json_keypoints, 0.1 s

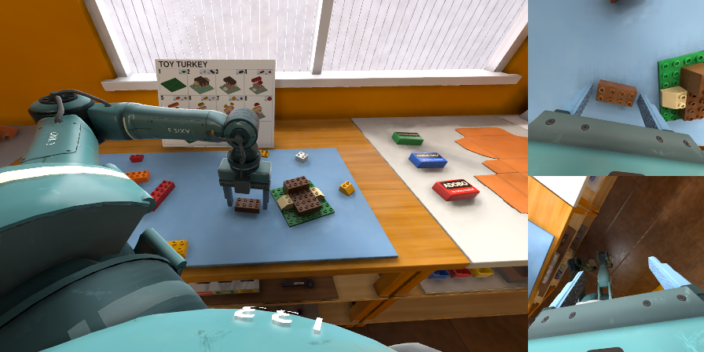R 359 -319 300, 0 0 -100, 0 -100 0, 110. L 338 292 30, 0 0 -100, 51 -86 0, 80. Base. Head 38 41. Camera 96 52 417, 59 46 -66, 61 -79 0
{"right": {"points": [358.9, -319.2, 420.4, 358.9, -254.1, 300.4, 359.0, -384.1, 300.3]}, "left": {"points": [338.3, 292.2, 150.5, 363.5, 249.5, 30.3, 312.3, 335.4, 30.7]}, "base": [0.0, 0.0, 0.000], "head": [0.660, 0.719]}

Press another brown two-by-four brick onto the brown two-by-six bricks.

{"right": {"points": [358.8, -319.3, 420.3, 358.9, -254.2, 300.3, 358.9, -384.2, 300.3]}, "left": {"points": [337.7, 291.8, 148.6, 363.1, 249.2, 28.4, 311.9, 335.0, 28.7]}, "base": [0.1, -0.1, 0.000], "head": [0.659, 0.719]}
